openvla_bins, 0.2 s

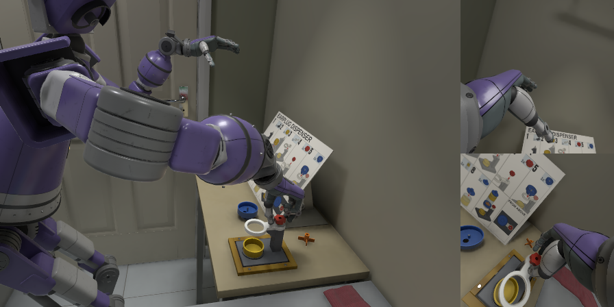R 125 160 698, -6 91 40, 91 -12 39, 34, tips 15 22 124, 24 71 125, 6 72 125, -10 40 66. L -21 -353 1002, 68 65 -35, -73 63 -25, 96, tips 15 12 123, 21 -106 124, 4 -106 125, -13 -107 122. Base. Camera 532, 6 -91 -40

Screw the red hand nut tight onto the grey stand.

128 128 128 128 134 131 67 128 128 127 128 129 128 128 130 128 128 128 128 128 128 128 128 128 128 255 128 128 128 128 128 128 128 128 128 128 128 128 128 128 128
